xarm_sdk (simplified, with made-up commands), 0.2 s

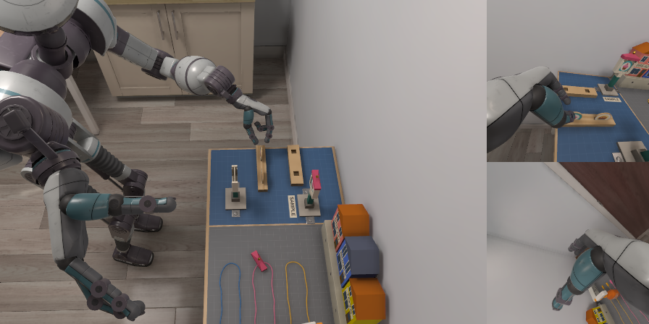R 553 -585 715, 98 -13 -15, -18 -90 -41, 119, tips 21 -14 152, 30 130 154, 6 130 155. L 653 96 84, 22 -62 -75, -94 -35 2, 8, tips 21 -38 153, 24 -78 155, 9 -54 93. Base. Camera 708 -747 1220, -8 54 -84, 99 14 0
right.set_servo_cartesian([553.2, -585.1, 715.1, -109.7, -64.5, -79.6])
right.set_gripper_position(850)
right.move_thumb(21.3, -13.6, 151.9)
right.move_index(29.9, 129.6, 153.6)
right.move_middle(5.7, 130.3, 154.5)
left.set_servo_cartesian([653.0, 95.7, 84.3, 178.7, -41.4, -68.8])
left.set_gripper_position(55)
left.move_thumb(21.4, -38.0, 153.0)
left.move_index(23.7, -77.9, 155.1)
left.move_middle(8.8, -54.2, 92.6)
base.move(0.0, 0.0, 0.0)

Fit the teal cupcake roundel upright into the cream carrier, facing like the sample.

right.set_servo_cartesian([553.4, -585.0, 714.9, -109.7, -64.5, -79.6])
right.move_thumb(21.2, -13.5, 151.9)
right.move_index(30.0, 129.5, 153.6)
left.set_servo_cartesian([653.4, 92.7, 80.3, 178.7, -41.4, -68.7])
left.move_thumb(22.1, -37.1, 153.1)
left.move_index(23.7, -78.5, 155.2)
left.move_middle(8.8, -54.3, 92.6)
base.move(-0.2, -0.1, 0.0)
